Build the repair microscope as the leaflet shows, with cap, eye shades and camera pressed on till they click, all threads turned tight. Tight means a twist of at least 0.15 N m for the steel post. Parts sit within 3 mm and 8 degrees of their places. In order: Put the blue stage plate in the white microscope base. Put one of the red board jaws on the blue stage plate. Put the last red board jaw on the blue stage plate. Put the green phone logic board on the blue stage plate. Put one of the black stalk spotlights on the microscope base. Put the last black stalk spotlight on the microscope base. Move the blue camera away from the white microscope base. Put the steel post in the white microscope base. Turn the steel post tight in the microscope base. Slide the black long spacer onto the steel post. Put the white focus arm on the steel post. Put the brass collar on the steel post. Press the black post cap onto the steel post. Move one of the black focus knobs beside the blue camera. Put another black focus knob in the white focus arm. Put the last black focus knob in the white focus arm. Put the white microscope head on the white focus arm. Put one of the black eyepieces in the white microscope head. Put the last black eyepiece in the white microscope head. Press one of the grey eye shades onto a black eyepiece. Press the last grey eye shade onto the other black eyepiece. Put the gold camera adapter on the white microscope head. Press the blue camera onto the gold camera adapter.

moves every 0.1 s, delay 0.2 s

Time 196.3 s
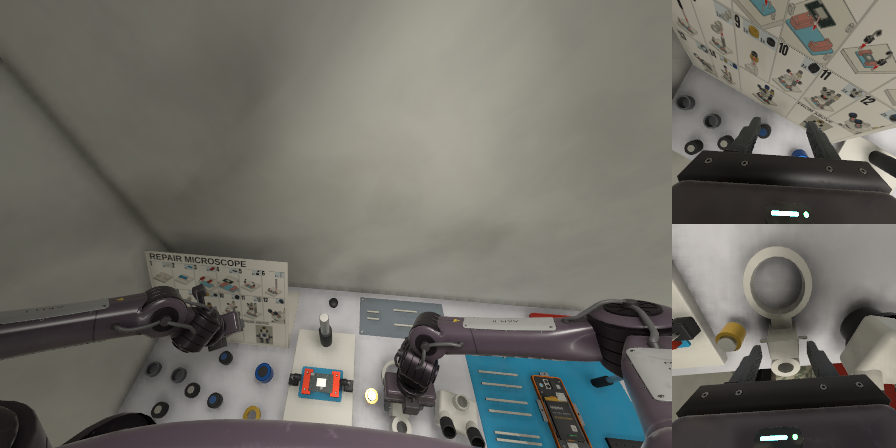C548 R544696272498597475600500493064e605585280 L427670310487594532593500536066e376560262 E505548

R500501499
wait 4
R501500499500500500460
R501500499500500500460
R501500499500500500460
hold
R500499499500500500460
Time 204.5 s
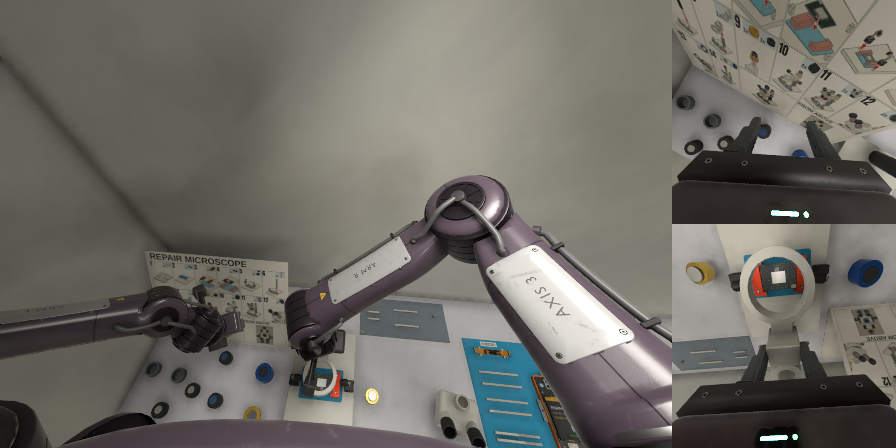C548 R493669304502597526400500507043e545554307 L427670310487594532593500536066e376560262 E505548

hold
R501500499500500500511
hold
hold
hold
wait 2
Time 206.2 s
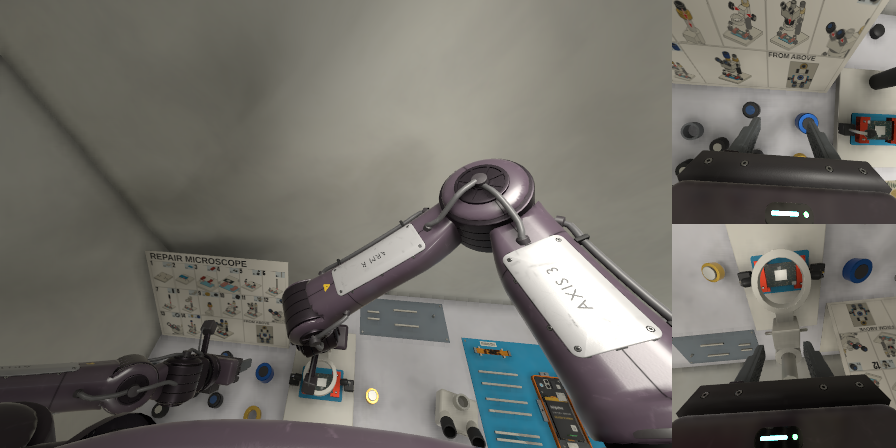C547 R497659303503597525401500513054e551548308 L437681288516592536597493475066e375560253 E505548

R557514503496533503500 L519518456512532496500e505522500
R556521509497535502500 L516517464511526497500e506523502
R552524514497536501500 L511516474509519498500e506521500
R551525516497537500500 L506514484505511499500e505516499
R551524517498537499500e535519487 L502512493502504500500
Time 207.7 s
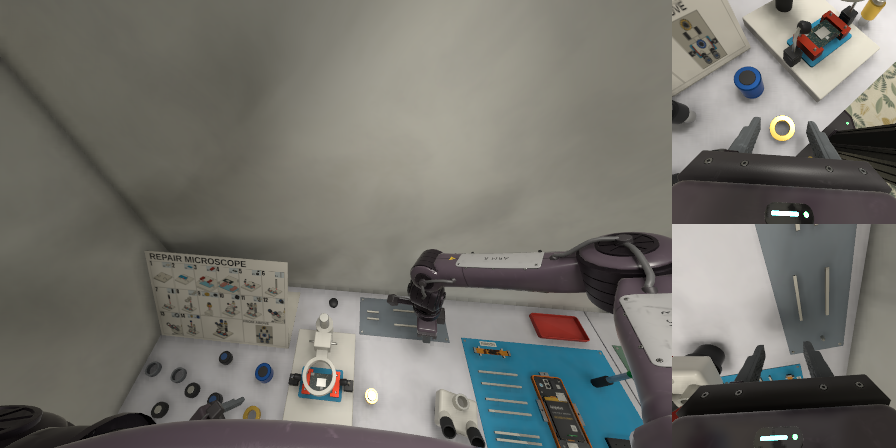C548 R569685318525597495523500597054e598566295 L446695266543582538566500425066e378575253 E505548

hold
hold
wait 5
L500500499
L500501499
hold
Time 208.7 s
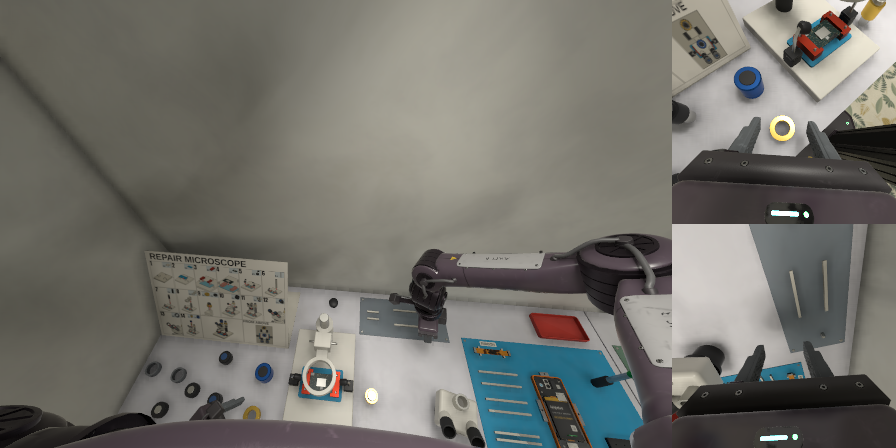C548 R570685319525597494524500597054e598567295 L446695266543582538566500425066e378575253 E505548

hold
L500503499
L500508499
L500514499
L499517499
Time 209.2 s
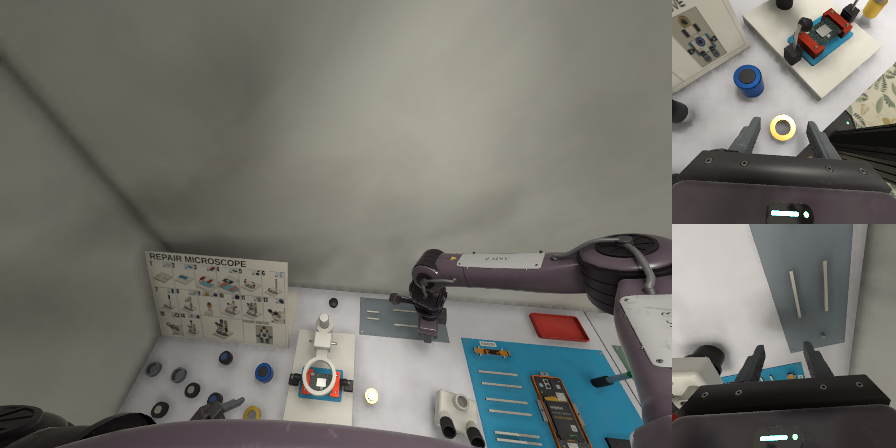C548 R570685319525597494524500597054e598567295 L446697266543582538566500425066e378577254 E505548

L499515499
L500510499
L501505499
L501501499
hold
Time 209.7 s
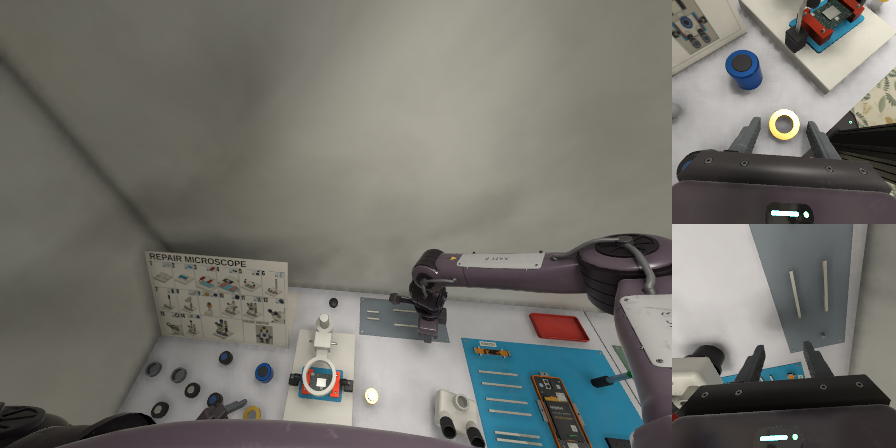C548 R570685319525597494524500597054e598567295 L446704266543582538566500425066e381582255 E505548

hold
L500499499500500500460
L500499499500500500460
L500500499500500500460
L501500499
L501499499500500500460
L501499499500500500460
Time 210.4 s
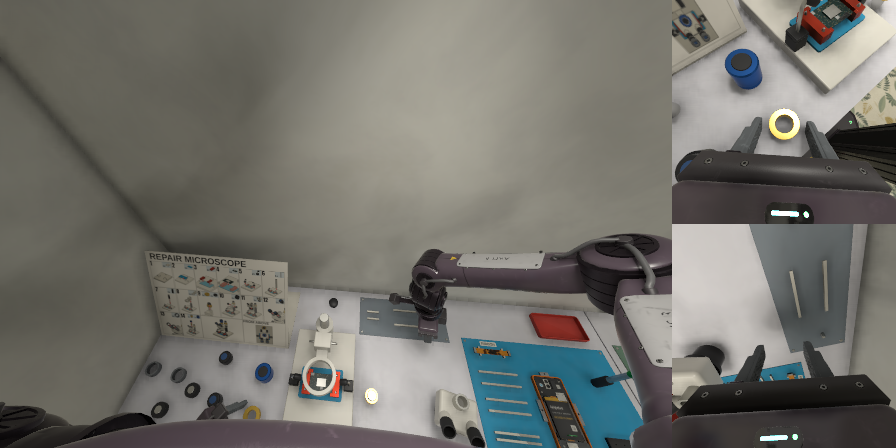C548 R570685319525597494524500597054e598567295 L445704266543582538566500425048e381582255 E505548

L500499499500500500490
L501499499500500500490
L501498499500500500490
L501493500
L501486501501501500500
L507480505500503501500
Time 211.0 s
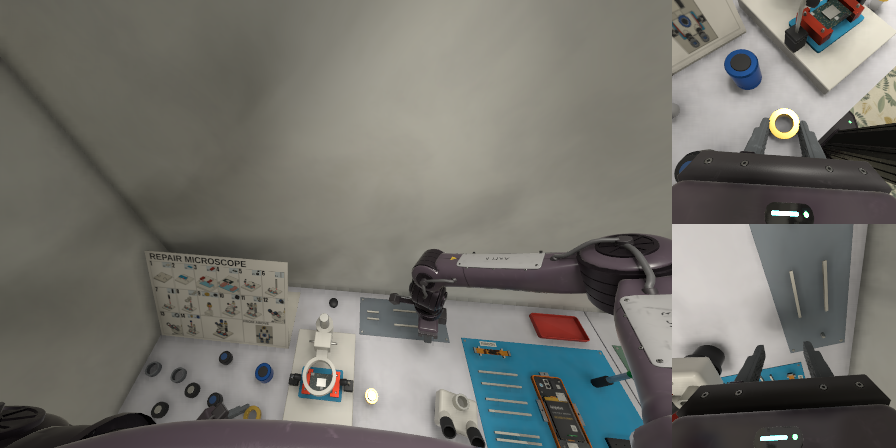C548 R570685318525597494524500597054e598567295 L446702266543582538566499425040e381581254 E505548

L513476511500506501500
L522470521500511501500
L528466527499514501500
L531462529499515501500
L531460528499516501500
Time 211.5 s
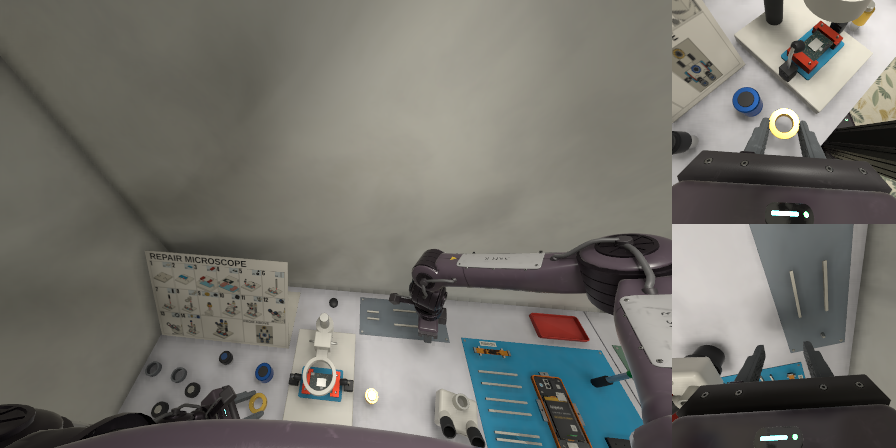C548 R570685319525597494524500597054e598567295 L456686277547583529552500414040e377570255 E505548

L531460526499517501500
L531460525500517500500
L531460526500516500500
L532461527499516499500
L532462528499516499500e513501533
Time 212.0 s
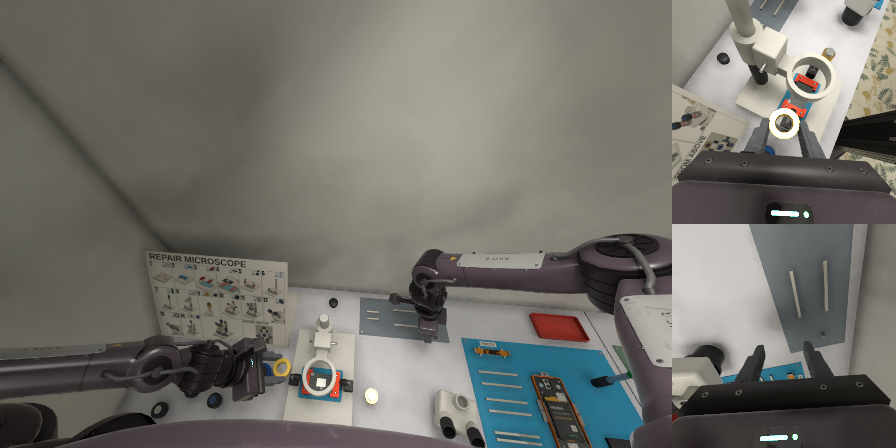C548 R570685318525597494524500597054e598567295 L471666291553584514526500403040e376564260 E505548

L533464528500514499500e516500538
L532468528500512499500
L530473527500511499500
L525478523500509498500
L520485518501506498500
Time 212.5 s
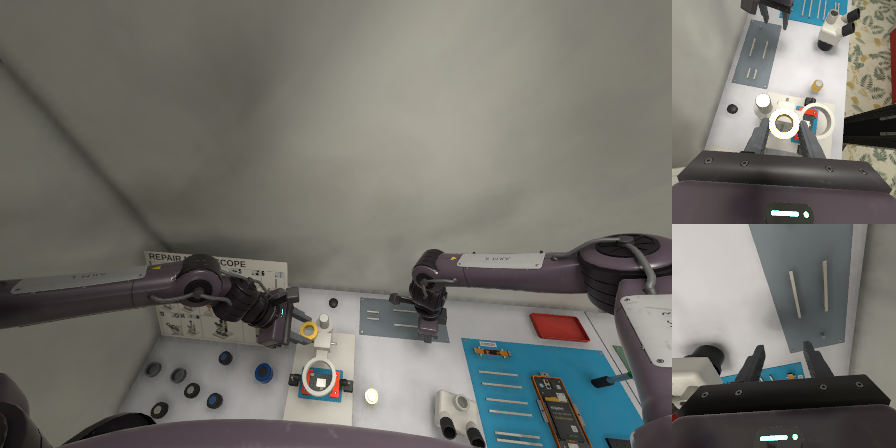C548 R570685318525597494524500597054e598566295 L487648307556583499500499400040e384564278 E505548

L513495512501503499500
L506504505
L502508501
L501507499
L500505499
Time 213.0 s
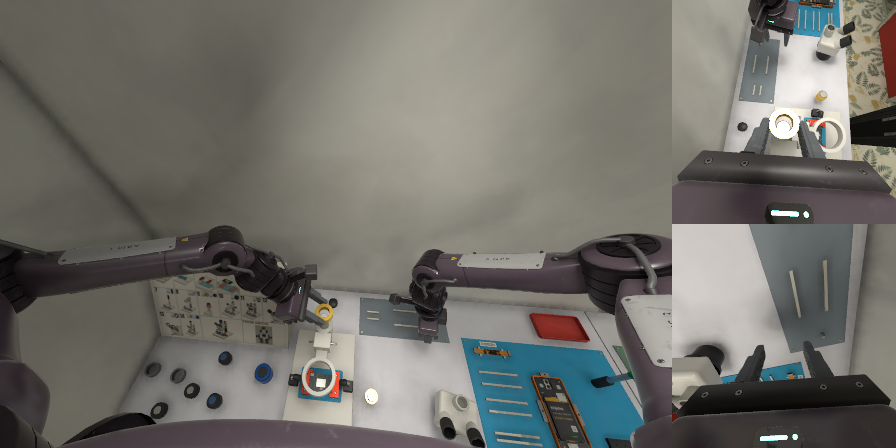C548 R570685318525597494524500597054e598566295 L493647313557582496494500400040e389565285 E505548

L499504499500501500500
hold
hold
hold
hold
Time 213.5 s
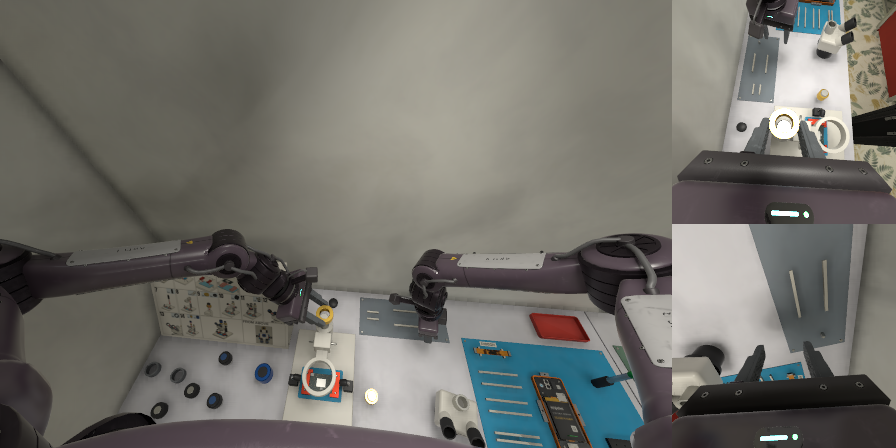C548 R570685318525597494524500597054e598566295 L493649313557582496493500400040e390566286 E505548

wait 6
L498500498500500499500
L497501498
L498503498
L500504499
L501504499
L501503499
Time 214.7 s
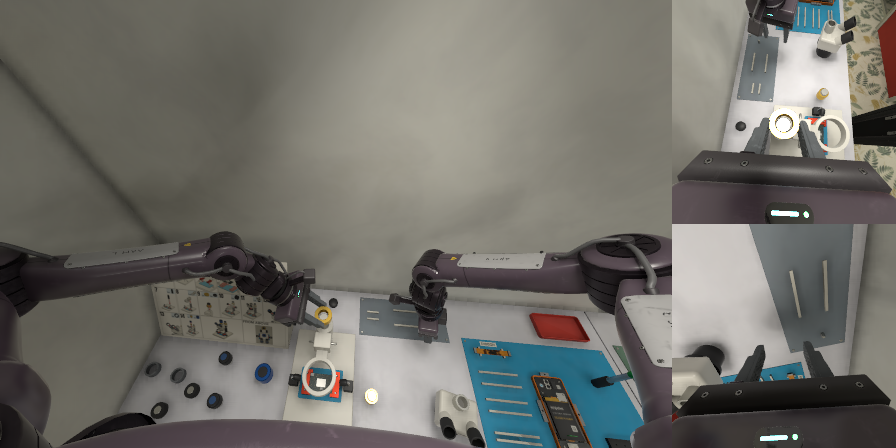C548 R570685318525597494524500597054e598566295 L492650313558582496493500400040e389566285 E505548

L500503499
L500503499
L500504498
L500503498
L500501499
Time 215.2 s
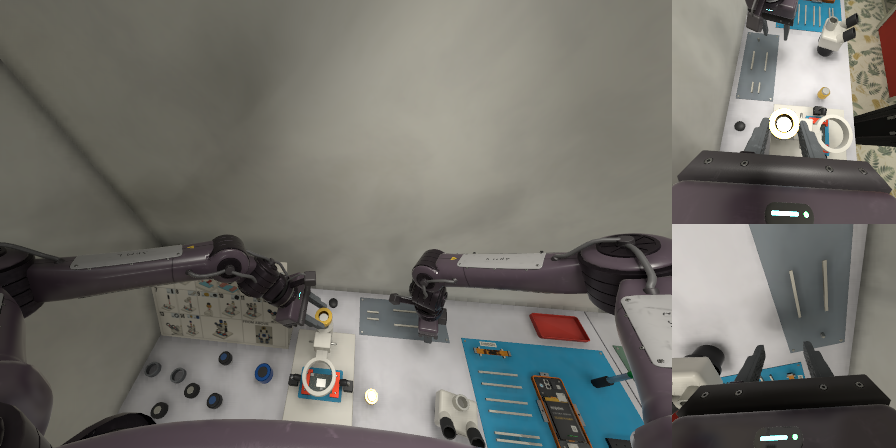C548 R570685318525597494524500597054e598566295 L492653313558582496493500400040e390567285 E505548

hold
hold
L500504499
L500511499
L500516499
L500518499
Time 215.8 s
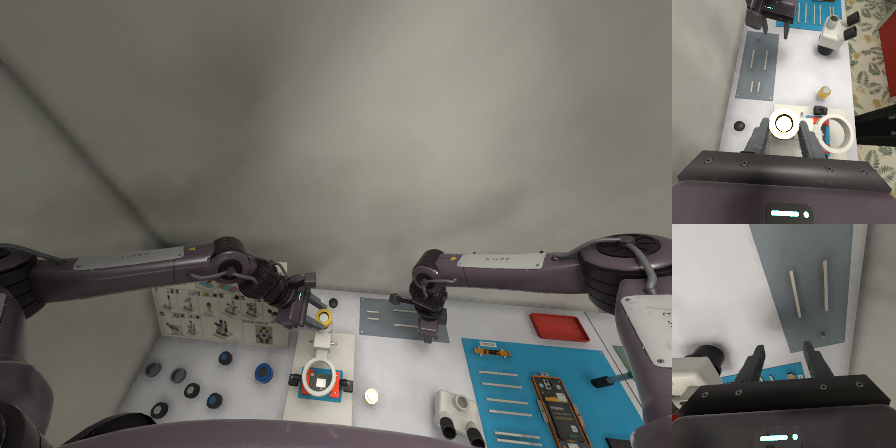C548 R570685318525597494524500597054e598566295 L492655313558582496493500400040e390569285 E505548

L500514499
L500508498
L500503498
hold
hold
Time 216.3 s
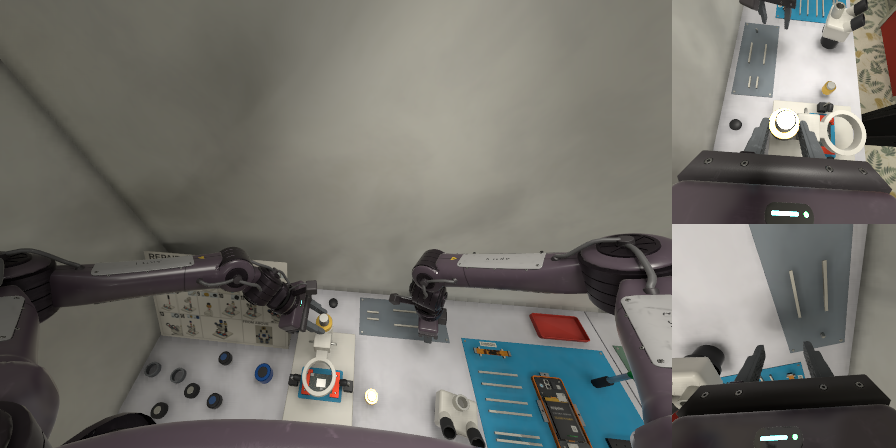C548 R570685318525597494524500597054e598566295 L492662313558582496493500400040e392571286 E505548

R500500499500500500497 L500500499500500500515
hold
R500499499
hold
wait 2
L500498499
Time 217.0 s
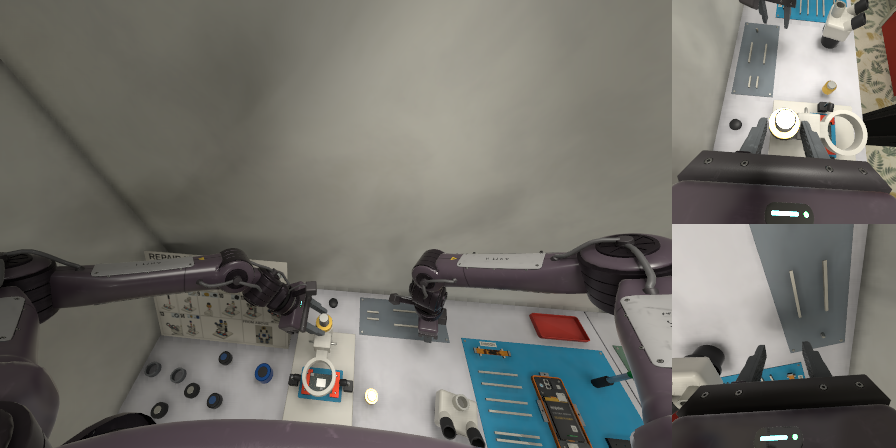C548 R570685318525597494524500597051e598566295 L492662313558581496493500400055e392572286 E505548

R495500501501501501500 L497494499
R489501504502501502500 L492487500
R479502507503502504500 L485478500
R469502512504504507500 L479474500500499500500
R459503516506506509500 L475484497500495502500
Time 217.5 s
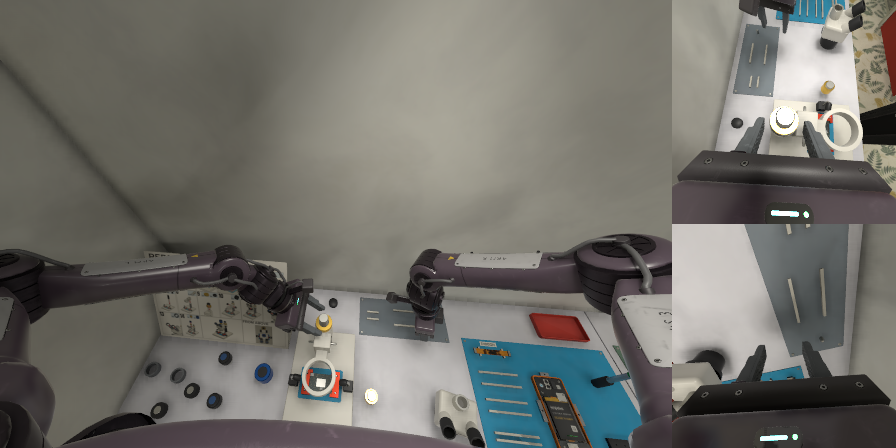C548 R563686321520598497526498596051e596567295 L487655313558581496494500400055e388568283 E505548

R451504519507507510500 L472500492499489504500
R447505521507507511500 L464513486499482505500
R446505522506507512500 L455520482499477506500
R446504522506507513500 L451523480499474505500
R446504521506507513500 L450524479500473504500
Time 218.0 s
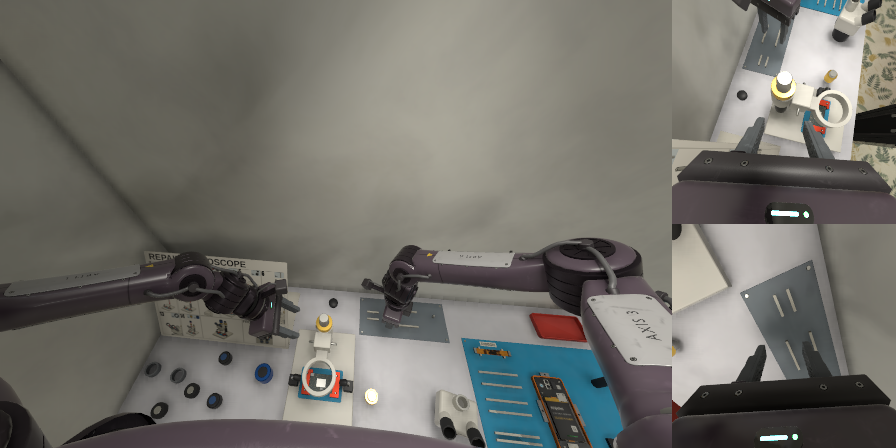C548 R535689332500600506540495592051e588573298 L468659307550586511524499403055e378562267 E505548

R446504522506507513500 L450523480501473504500
R448504522506507513500 L451523480502472503500
R453503520505506512500 L452523480502472501500
R459503517503505511500 L451522480503473500500
R469505513503504508500 L450522481504473500500
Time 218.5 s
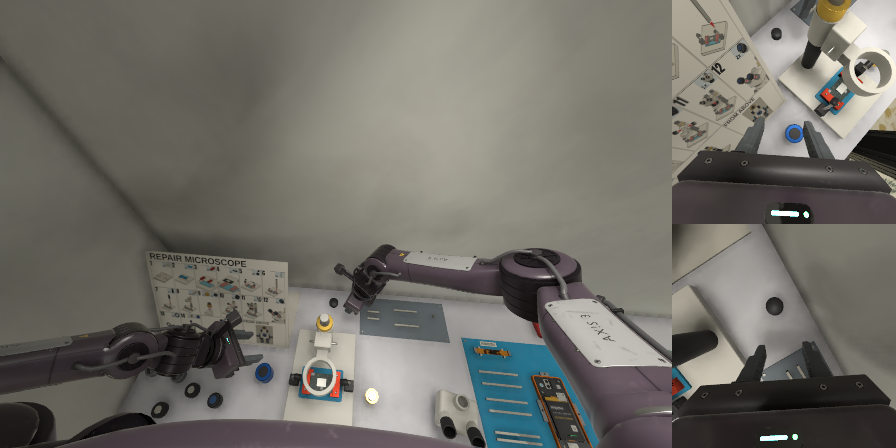C548 R506691343478596516552498585051e576582299 L441672296533588535570502429055e373555248 E505548

R479508508502503506500 L450522481505473499500
R490508503 L451521480507473497500
R498507501501501501500 L452520481507474496500
R501504499 L456518482507476496500
R501501498 L461517484507479497500
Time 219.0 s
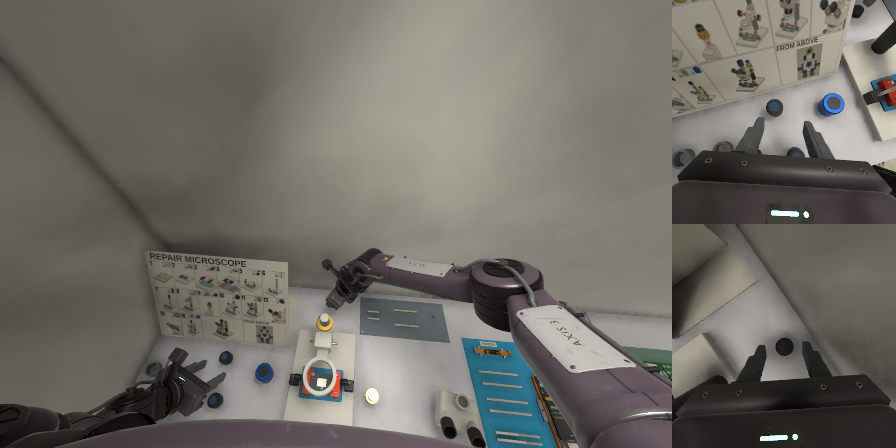C548 R498695347472594519556500583051e569587298 L416684285516583554594503467055e373557247 E505548

L470516488506484497500
L479515492505489498500
L490512496503494499500
L498509498
L501505499
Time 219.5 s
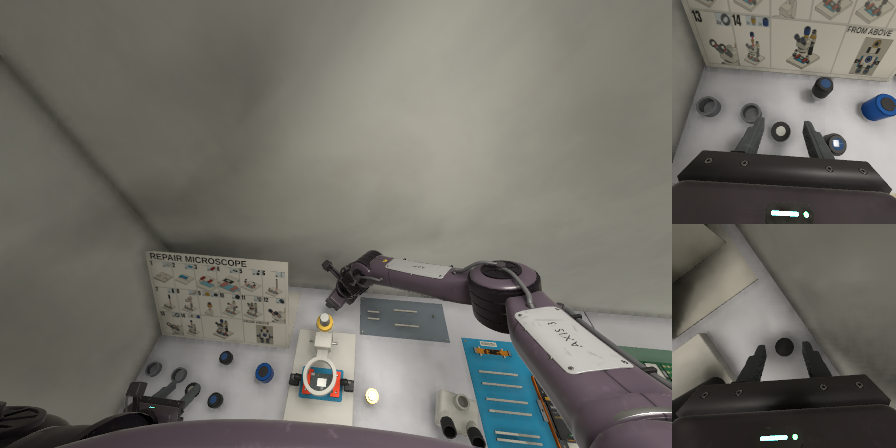C548 R498696347472594519556500583051e569587298 L401692279504577564600500493055e376570249 E505548

hold
hold
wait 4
R501503499
R501508499
R501513498
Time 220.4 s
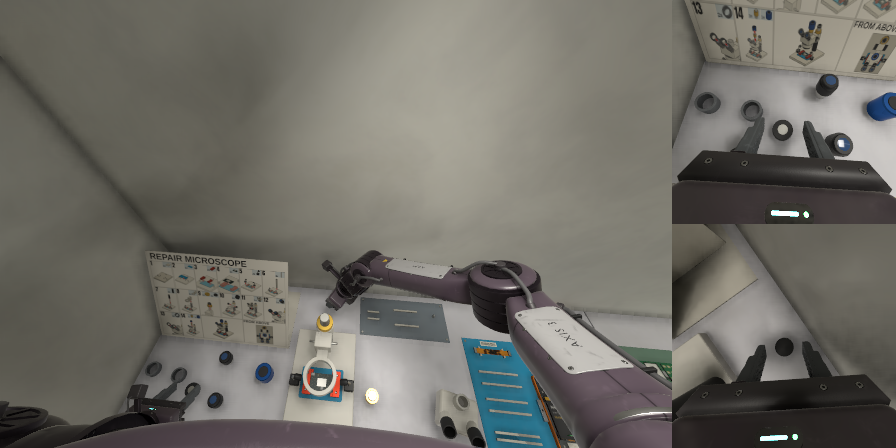C548 R498696347472594519556500583051e568587297 L401694279504577564600500494055e376571250 E505548

R501516499
R501515499
R501510499
R501504498
hold
